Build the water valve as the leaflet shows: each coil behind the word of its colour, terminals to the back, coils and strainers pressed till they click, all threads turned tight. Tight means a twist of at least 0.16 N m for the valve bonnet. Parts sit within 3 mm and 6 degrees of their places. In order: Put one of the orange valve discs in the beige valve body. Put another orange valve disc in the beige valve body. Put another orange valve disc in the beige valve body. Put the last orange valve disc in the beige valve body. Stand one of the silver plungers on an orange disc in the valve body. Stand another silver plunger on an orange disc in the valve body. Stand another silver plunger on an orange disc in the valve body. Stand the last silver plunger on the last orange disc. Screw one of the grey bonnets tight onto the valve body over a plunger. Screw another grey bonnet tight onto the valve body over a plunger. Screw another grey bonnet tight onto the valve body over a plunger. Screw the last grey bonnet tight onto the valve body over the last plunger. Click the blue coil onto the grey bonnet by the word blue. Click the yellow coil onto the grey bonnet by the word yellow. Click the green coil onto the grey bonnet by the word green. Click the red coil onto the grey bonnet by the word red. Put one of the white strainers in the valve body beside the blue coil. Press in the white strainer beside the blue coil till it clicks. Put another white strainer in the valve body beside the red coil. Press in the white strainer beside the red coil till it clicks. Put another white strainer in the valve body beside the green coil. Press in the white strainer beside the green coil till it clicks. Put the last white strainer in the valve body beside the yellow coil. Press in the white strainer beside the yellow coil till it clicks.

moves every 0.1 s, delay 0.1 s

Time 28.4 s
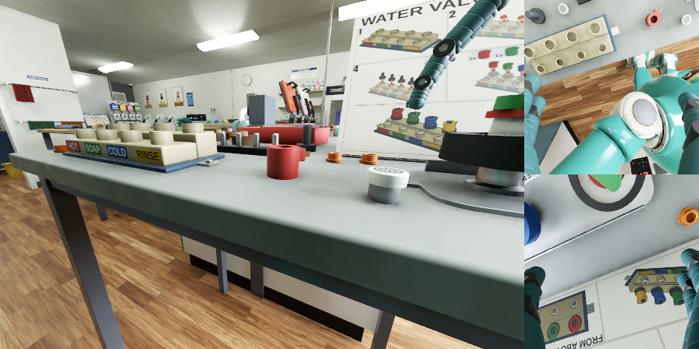C516 R563491298500600499432500573126t500425646i512574647m488574647e596443232 L469431303500600500568500427126t500575645i512426647m488426647e406410292

hold
R500497500e501502501 L500498500
R500489500e499504502 L499491499e498490495
R499480500501500499500e497500502 L498482498501500499500e496482496
R499473499e494493501 L497475497e496479503
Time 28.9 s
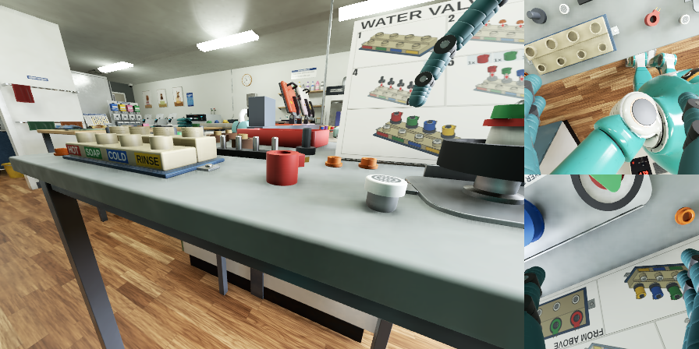C516 R562490298500600500432500573126t500425646i512574647m488574647e596447233 L469431302500600500568500427126t500575645i512426647m488426647e406411291

R499470499501500499500e492488500 L497472498501500499500e498478509
R500474500e491486499 L498475499e498479509
R500478500e490485498 L500479499e497478506
R500479499e489484497 L500479499e497477504
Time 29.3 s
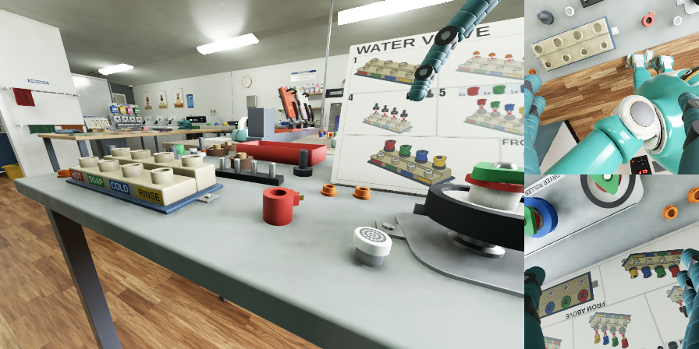C516 R561488297501600501432500573126t500425646i512574647m488574647e592452232 L467430301501600502568500427126t500575645i512426647m488426647e404412292

R499480499e487484496 L500480500e496476501
R500482500e485486495 L500481501e496475498
R501488501e483490495 L502485502e497474495
R501497501499500501500e482496496 L505492504499500501500e499476494
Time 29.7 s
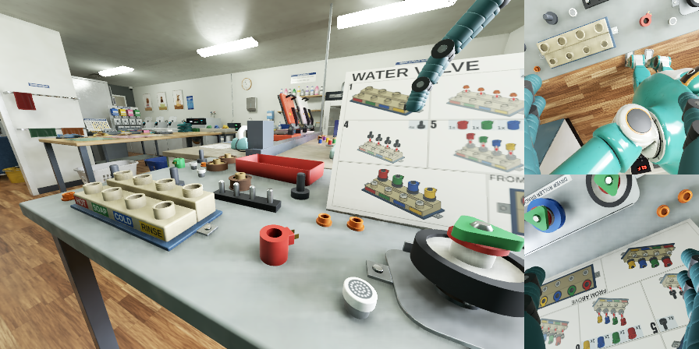C516 R560492296501600501432500573126t500425646i512574647m488574647e585459229 L465434300501600502568500427126t500575645i512426647m488426647e401415291

R501506501498500502500e489506500 L506500505498500501500e503487499
R501507501 L504503504e503498503
hold
hold
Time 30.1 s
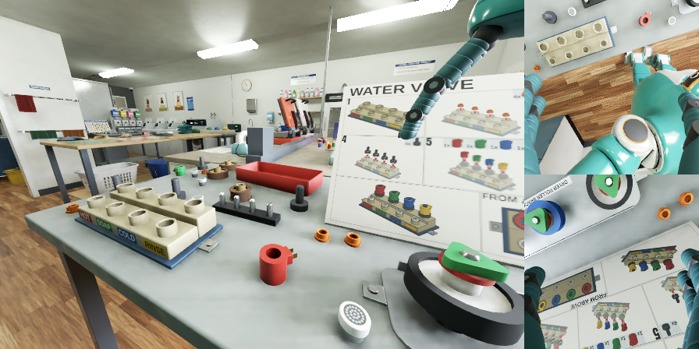C516 R560500296499600499432500573126t500425646i512574647m488574647e580465228 L467440301499600499568500427126t500575645i512426647m488426647e402414290

R499496499
R500496497500499499500 L497500499500496500500
R501491492500496499500e506491493 L493503504500485500500
R501485484501492500500e512483485 L487505508500472500500
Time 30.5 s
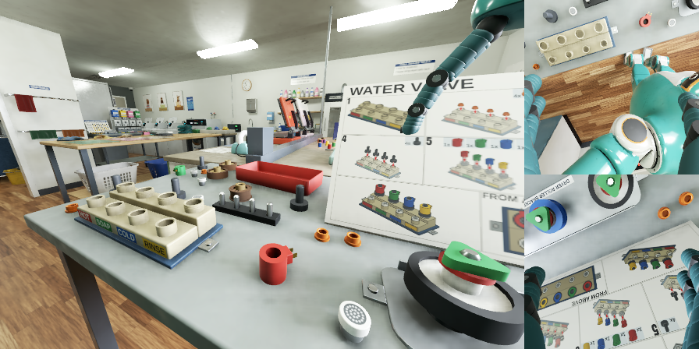C516 R560498295500600499431501572126t500425646i512574647m488574647e580465228 L466439301500600499572500431126t500575645i512426647m488426647e401414291

R501479473501489500500e518473475 L480508510500459500500
R501473463500487500500e520464467 L475511513501451500500
R502469454500486500500e520457458 L469515517500448500500e477514490
R503465449500486500500e516453450 L465516520500448500500e476511482
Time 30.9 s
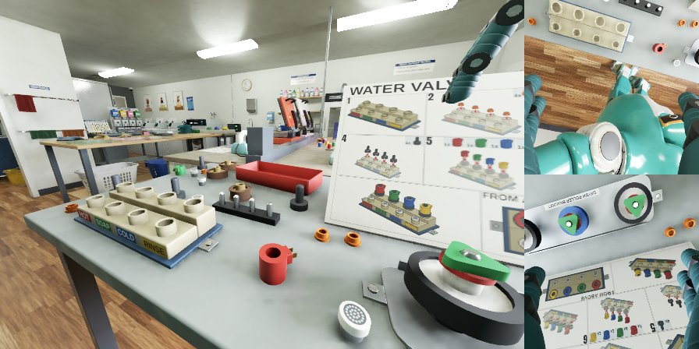C516 R561489282500600500420500559126t500425646i512574647m488574647e587454218 L457444307500600500599500487126t500575645i512426647m488426647e395418289

R503463446500486500500e512459449 L463517520500448501500e477512481
R502464447500486500500e508467451 L463517520501448501500e480512483
R502470454499486501500e506478459 L464517521501448501500e483513485
R502473462499487500500e503485467 L464517522500448501500e485510483
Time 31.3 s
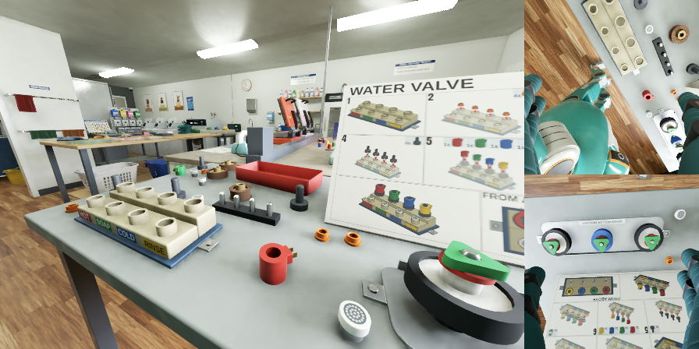C516 R562474259501600501409500541126t500425646i512574647m488574647e593437197 L442451315500600500580500560126t500575645i512426647m488426647e385424282

R502481472499489500500e501488475 L464518522500448501500e488509485
R501486481500492500500e498488481 L464517521501448501500e488510487
R500493491500496500500e498493490 L464518521500448500500e492505485
L465517520500448500500e494504488
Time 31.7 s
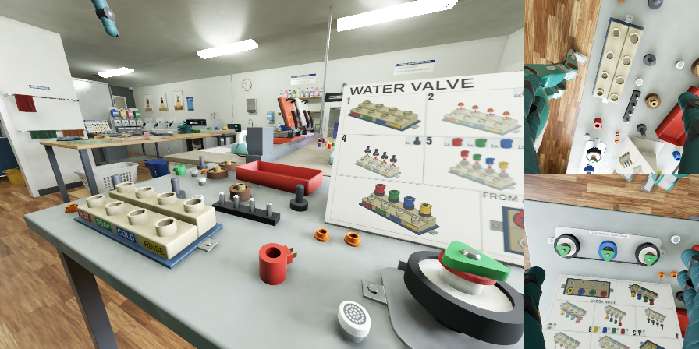C516 R563467248500600501404500528126t500425646i512574647m488574647e594431184 L427459325500600499514500599126t500575645i512426647m488426647e379429276

R500500500 L469514518500448501500e494508495
L475511515500451501500e494509499
L481509510500459500500e495507500
L488506506501470500500e497505499
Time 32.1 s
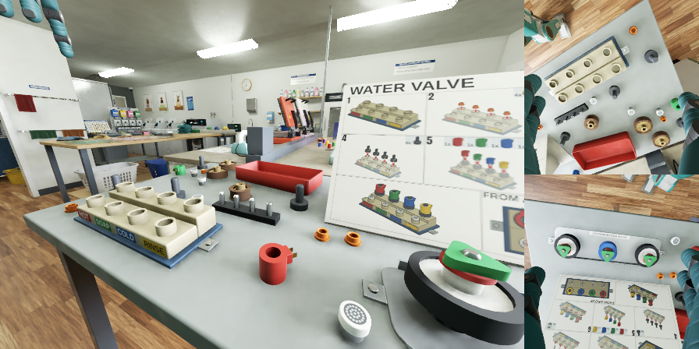C516 R563467248500600501404500527126t500425646i512574647m488574647e594430183 L414466332500600499443501582126t500575645i512426647m488426647e376432273

L494503503501485501500e499502500
L499500501500496501500
L500499500
L500500500500500500500
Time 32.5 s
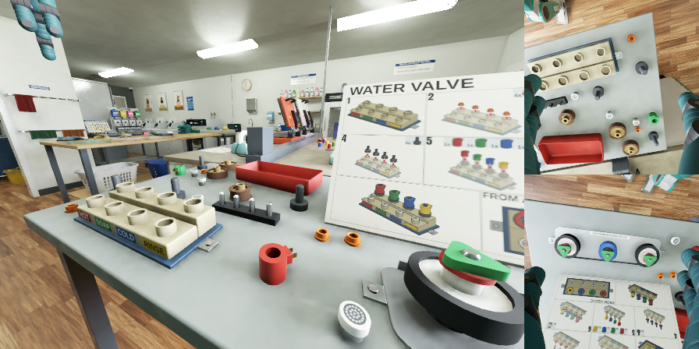C516 R563466248501600501404500527126t500425646i512574647m488574647e593430183 L412467333500600499427500569126t500575645i512426647m488426647e375433273

L502501501500499500500t500494500i500506500m500506500
L507504505500497500500t500488500i500512500m500512500
L514509511501494500500t500488500i500512500m500512500
L523514517501491500500t500490500i500511500m500511500
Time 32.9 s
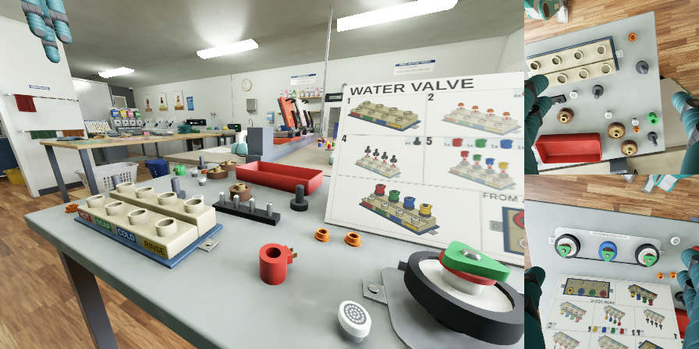C516 R563467248501600501404500527126t500425646i512574647m488574647e593430184 L413467334500600499426500567119t500569646i512432647m488432647e376433274

L531518522500490499500t500493500i500511500m500511500
L538522528500489499500t500495500i500511500m500511500e514503539
L543525531500489500500t500495500i500511500m500511500e517508546
L546527533500489500500t500494500i500511500m500511500e521513550
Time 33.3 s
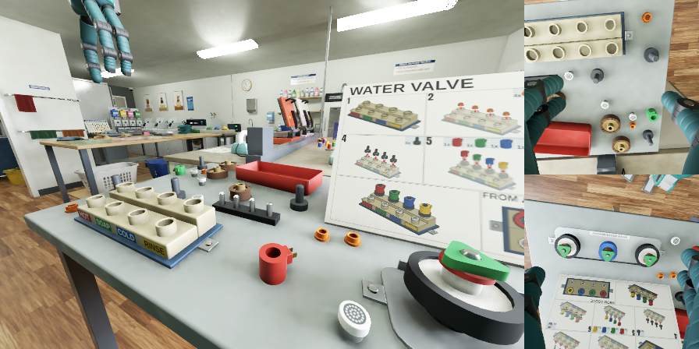C516 R563467248501600501404500527126t500425646i512574647m488574647e593430184 L428476345500600500416500554092t500558646i512448647m488448647e380432286

L545527533500488499500t500492500i500511500m500511500e523519550
L545527533500488499500t500492500i500511500m500511500
L545527533501489499500t500491500i500512500m500512500
L544528533501489500500t500491500i500512500m500512500
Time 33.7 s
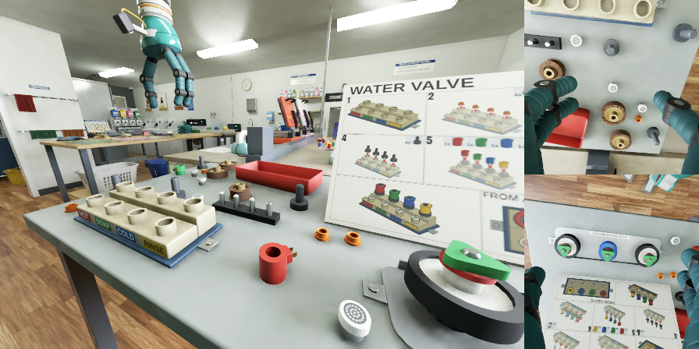C516 R563466248501600501404500527126t500425646i512574647m488574647e594430184 L449488360500600499408500538071t500549646i512461647m488461647e391440309

L545527533500489500500t500491500i500512500m500512500
L545527532500489500500t500491500i500506500m500506500
L546528533501489500500t500489500i500505500m500505500e546529530
L546528533501489500500t500488500
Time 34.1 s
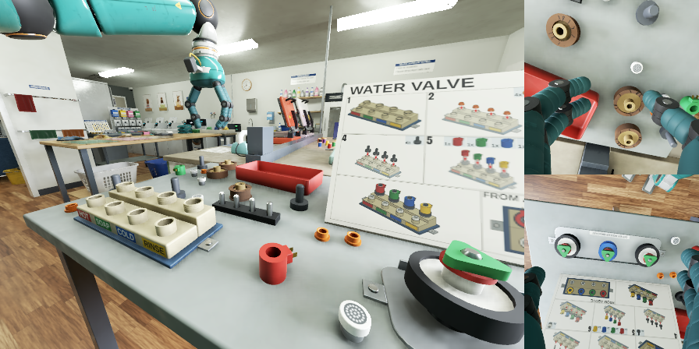C516 R563466248501600501404500527126t500425646i512574647m488574647e594430184 L466498372500600499403500524050t500540646i512472647m488472647e408457328

L545526533501489499500t500498499i500503499m500503499
L543527532501489500500t500486496i500512497m500512497
L539524530501489500500t500497499i500501499m500501499
L533520524501489500500t500486497i500508498m500508498
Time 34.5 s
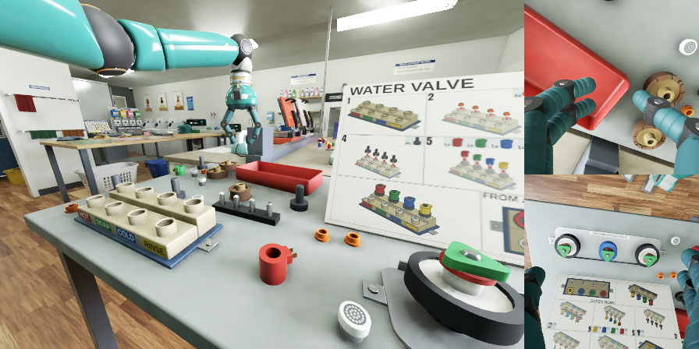C516 R563467248501600501404500527126t500425646i512574647m488574647e593430183 L488512387500600499400500505029t500526644i512479645m488479645e431467337

L525515519501489500500t500501501i500495501m500495501
L517510514501491499500
L510507509501494499500t500505502
L504503504501497500500i500497501m500497501
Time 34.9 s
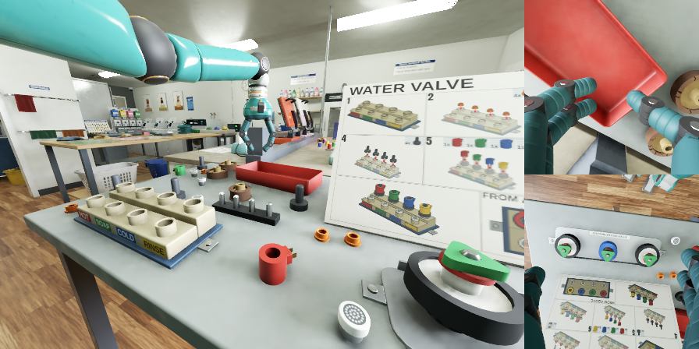C516 R563467248501600501404500527126t500425646i512574647m488574647e593430184 L498517395500600500400500490030t500524645i512477646m488477646e450470338

hold
hold
hold
B500501501
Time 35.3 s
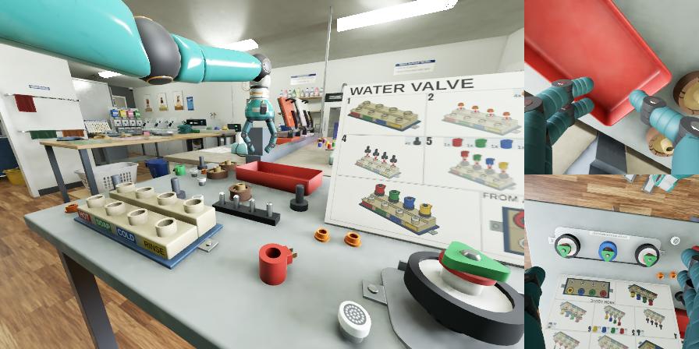C516 R563467248501600501404500527126t500425646i512574647m488574647e593430184 L498518395500600500401500489034t500526645i512475647m488475647e452470337

B499505503
B497512508
B495519513
B493525517
